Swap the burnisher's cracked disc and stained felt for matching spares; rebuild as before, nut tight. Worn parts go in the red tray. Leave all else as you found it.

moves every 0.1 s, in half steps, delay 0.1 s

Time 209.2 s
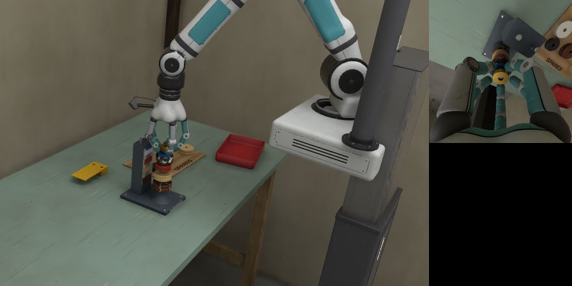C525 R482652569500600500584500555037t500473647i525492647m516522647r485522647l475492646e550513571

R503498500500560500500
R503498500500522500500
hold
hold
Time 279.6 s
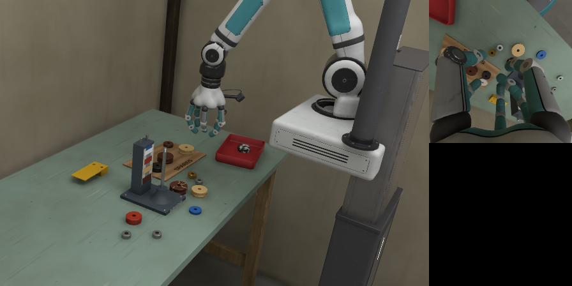C525 R509649601499600504427502431037t500447646i525492647m500499641r484522647l451485647e567504582

R503498500500500500500
hold
hold
hold
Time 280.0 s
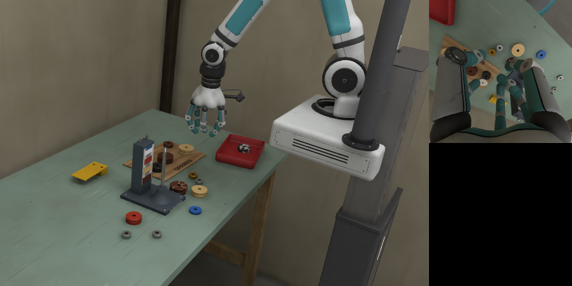C525 R509649601499600504427502431037t500447647i525492647m500500641r484522647l450484647e567504583

hold
R501500499
R496504496499502501500
R488510489494506503500
R476522479490512504500
R464536468486518505500
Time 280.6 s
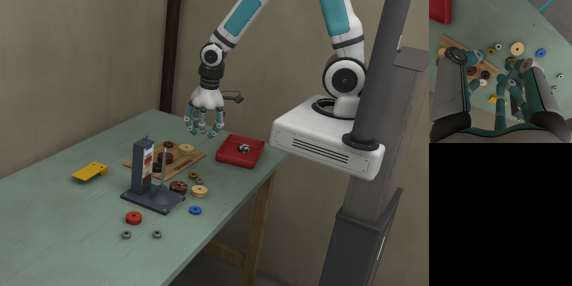C525 R508651600498600503426500433037t500447647i525492647m500500641r484522647l450484647e565504583

R458558462483520505500
R458574465483520505500
R466586471486516505500
R474592477490512504500
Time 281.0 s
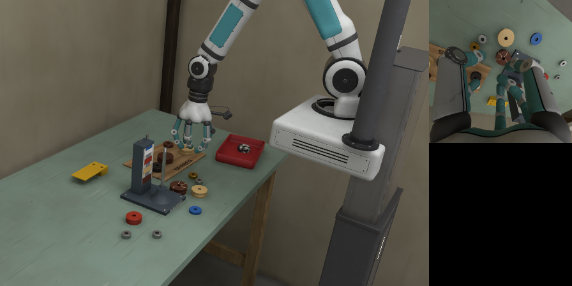C525 R499663592495600492417492445037t500447647i525492647m500500641r484522647l450484647e552512585

R485588486494508503500
R493578493497504503500
R499554499497502503500
R500532500
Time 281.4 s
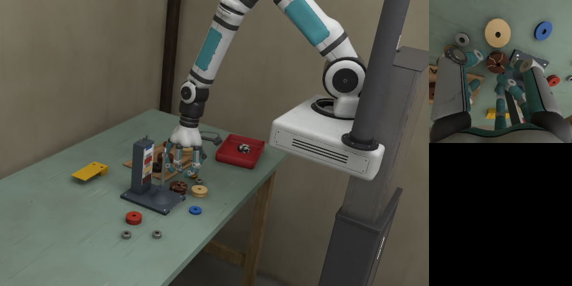C525 R494684588493599487414488451037t500447647i525492647m500500641r484522647l450484647e535528588

R503514500
hold
hold
hold
